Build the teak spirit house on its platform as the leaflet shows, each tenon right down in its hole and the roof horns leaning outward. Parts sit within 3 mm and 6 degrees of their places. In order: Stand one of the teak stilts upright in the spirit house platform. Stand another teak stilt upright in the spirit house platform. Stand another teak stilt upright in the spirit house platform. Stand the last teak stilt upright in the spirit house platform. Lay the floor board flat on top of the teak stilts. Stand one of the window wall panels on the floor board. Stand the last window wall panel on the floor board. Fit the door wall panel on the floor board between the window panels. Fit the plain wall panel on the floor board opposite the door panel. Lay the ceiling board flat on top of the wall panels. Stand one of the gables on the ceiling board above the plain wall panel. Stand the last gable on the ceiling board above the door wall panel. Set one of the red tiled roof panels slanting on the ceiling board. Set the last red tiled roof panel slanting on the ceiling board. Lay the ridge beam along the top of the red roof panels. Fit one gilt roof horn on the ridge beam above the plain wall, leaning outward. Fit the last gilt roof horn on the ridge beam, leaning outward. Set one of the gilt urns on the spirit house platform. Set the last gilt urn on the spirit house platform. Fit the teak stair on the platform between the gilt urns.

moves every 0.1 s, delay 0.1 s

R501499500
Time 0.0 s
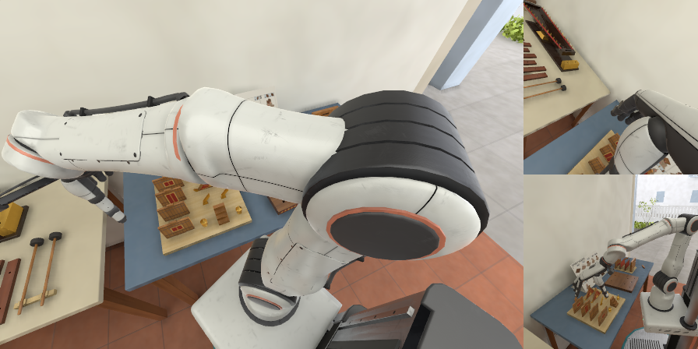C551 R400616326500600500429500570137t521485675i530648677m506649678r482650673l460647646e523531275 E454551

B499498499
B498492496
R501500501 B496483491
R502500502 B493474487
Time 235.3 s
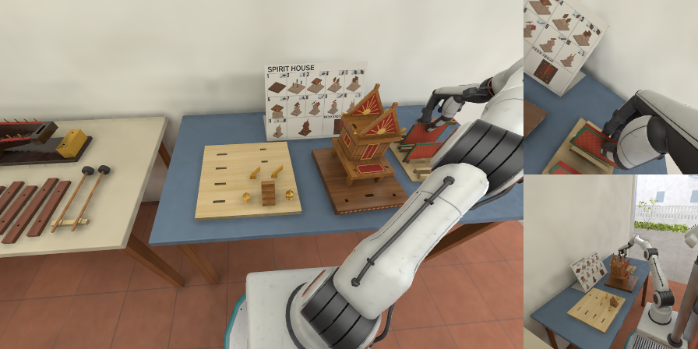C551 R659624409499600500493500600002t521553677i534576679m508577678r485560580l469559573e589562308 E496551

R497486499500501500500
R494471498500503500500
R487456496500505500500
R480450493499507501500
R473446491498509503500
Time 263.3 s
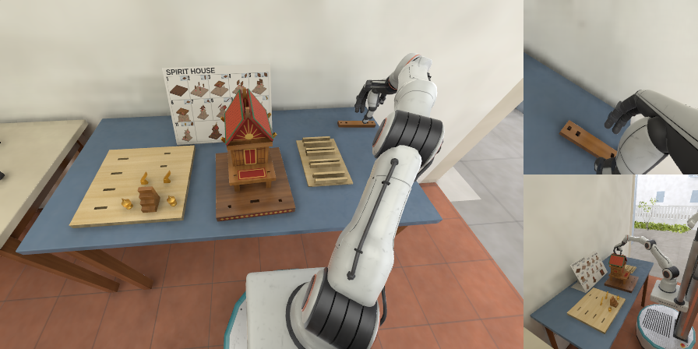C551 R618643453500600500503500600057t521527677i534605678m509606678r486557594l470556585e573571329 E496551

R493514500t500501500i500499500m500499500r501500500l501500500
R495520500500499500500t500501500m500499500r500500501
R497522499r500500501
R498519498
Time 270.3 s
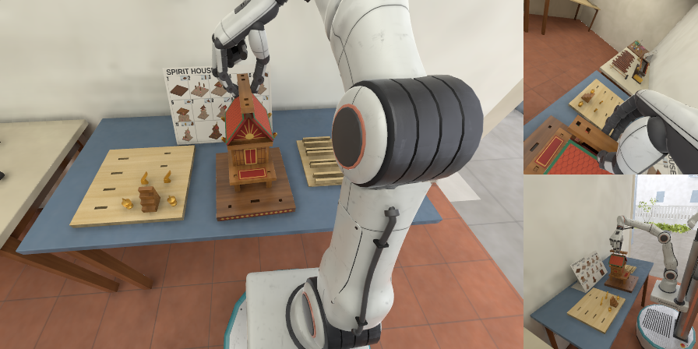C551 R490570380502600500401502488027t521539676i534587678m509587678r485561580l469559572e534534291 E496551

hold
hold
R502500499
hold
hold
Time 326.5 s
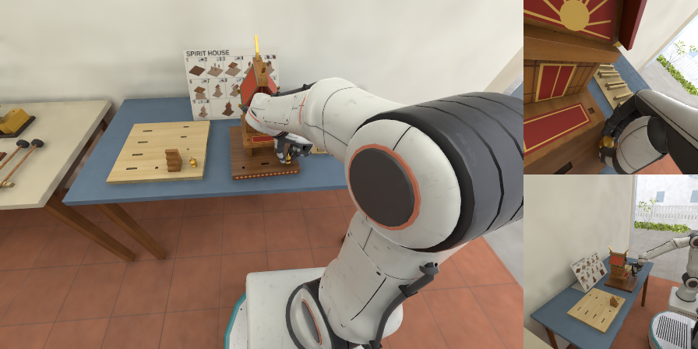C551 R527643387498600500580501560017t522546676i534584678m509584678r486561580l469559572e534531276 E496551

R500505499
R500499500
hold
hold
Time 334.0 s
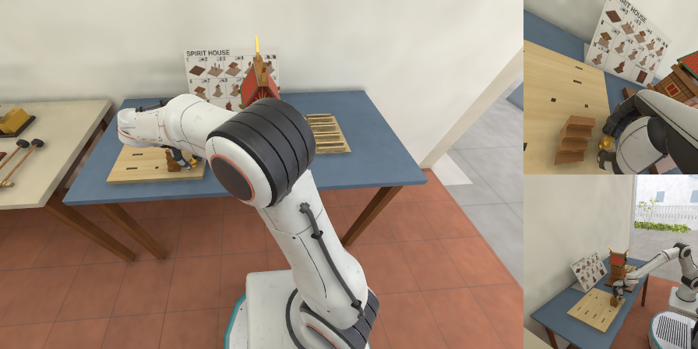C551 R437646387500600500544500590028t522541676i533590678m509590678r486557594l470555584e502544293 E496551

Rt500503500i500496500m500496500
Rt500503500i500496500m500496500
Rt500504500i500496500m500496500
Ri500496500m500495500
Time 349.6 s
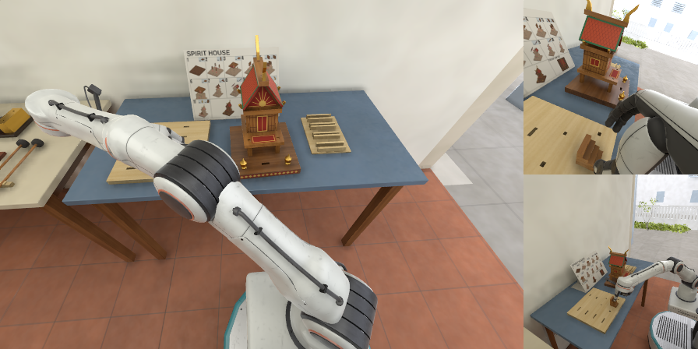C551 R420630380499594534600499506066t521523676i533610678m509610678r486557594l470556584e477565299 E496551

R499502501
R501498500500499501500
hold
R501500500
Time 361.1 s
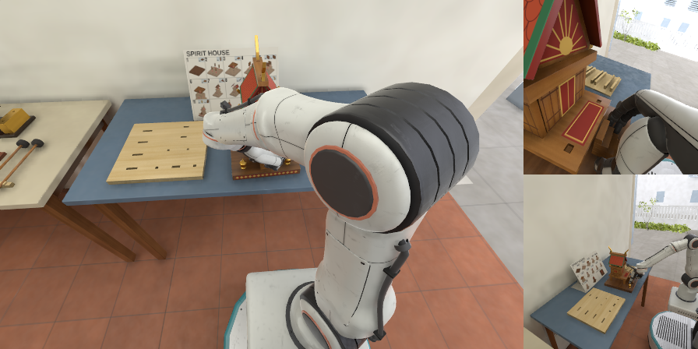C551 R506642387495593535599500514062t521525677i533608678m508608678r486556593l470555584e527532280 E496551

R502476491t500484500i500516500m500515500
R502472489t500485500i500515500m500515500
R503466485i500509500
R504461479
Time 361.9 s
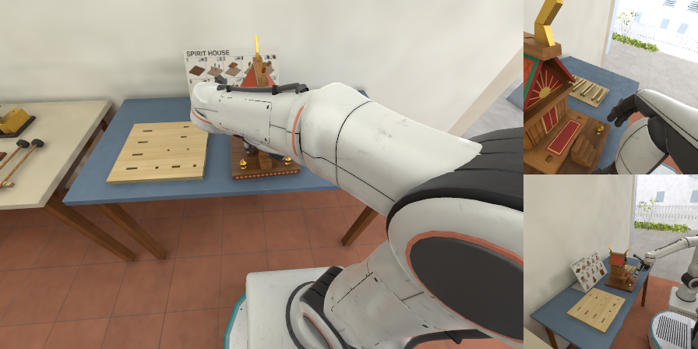C551 R508614372495593536599500514100t521506677i534627678m509627678r486557594l470555585e541530259 E496551

R502486489
R501495497
hold
hold
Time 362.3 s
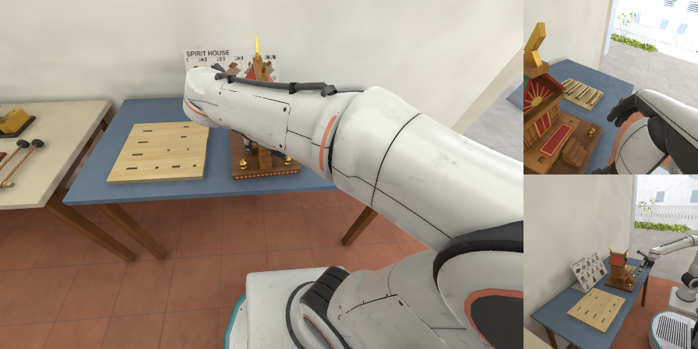C551 R508608368495593536599500514100t521506677i534627678m509627678r486557594l470555585e543530257 E496551

hold
hold
hold
hold
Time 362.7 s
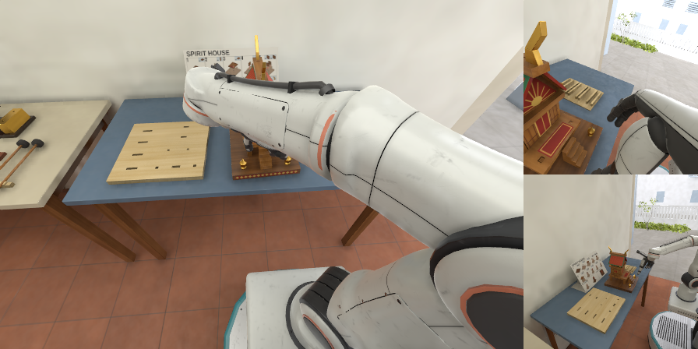C551 R508609368495593535599500514100t521506677i534627678m509627678r486557594l470555585e543530257 E496551

hold
hold
hold
hold
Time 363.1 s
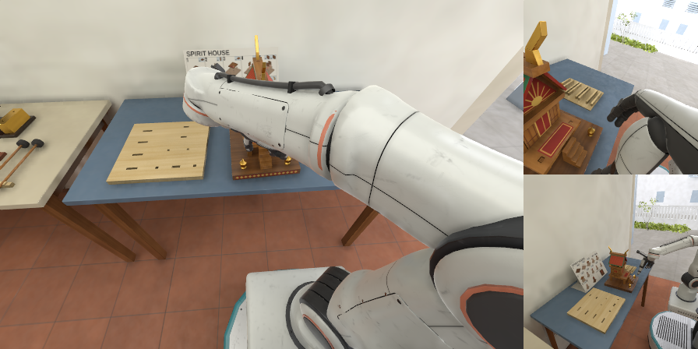C551 R508609368495593535599500514100t521506677i534627678m509627678r486557594l470555585e543530257 E496551

done
